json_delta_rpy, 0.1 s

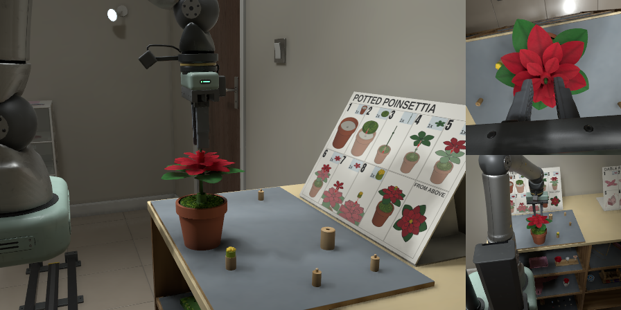R 375 -173 1030, 1 0 -100, 9 100 0, 25. Base. Camera 154 -940 1178, 34 92 -22, 94 -35 -1

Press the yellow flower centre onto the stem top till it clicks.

{"arm": {"position": {"x": 2.0, "y": -11.9, "z": 3.1}, "rotation": {"roll": 0.2, "pitch": -0.7, "yaw": 3.2}}}
